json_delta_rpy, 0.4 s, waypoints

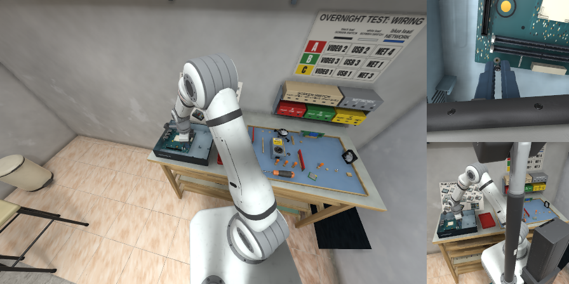R 529 224 899, -1 0 -100, 100 -9 -1, 8. Base. Camera 0 141 1536, 64 -8 -76, -12 -99 0

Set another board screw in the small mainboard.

{"arm": {"position": {"x": -0.8, "y": 0.1, "z": -13.2}, "rotation": {"roll": 0.0, "pitch": 0.1, "yaw": 0.0}, "grip": 0.00}}
